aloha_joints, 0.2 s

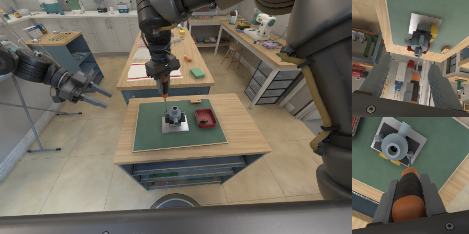R joints 133 -13 -130 76 -50 53 -45, 538 30 269, -1 -1 -100, -72 69 0, 29. L joints 107 63 -95 108 -54 41 64, 490 257 259, 0 -75 -66, 100 1 0, 52. Torso joints 736. Base. Head -2 50. Camera 128 -3 567, 65 -3 -76, -4 -100 0
[1.873, 1.103, -1.663, 1.887, -0.941, 0.709, 1.126, 0.48, 2.319, -0.226, -2.263, 1.319, -0.881, 0.919, -0.777, 0.26, 0.736, 0.000, 0.000, 0.000, -0.041, 0.868]

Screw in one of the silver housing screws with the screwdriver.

[1.873, 1.103, -1.663, 1.887, -0.940, 0.708, 1.126, 0.48, 2.329, -0.228, -2.273, 1.329, -0.863, 0.917, -1.323, 0.00, 0.736, 0.000, 0.000, 0.000, -0.041, 0.868]
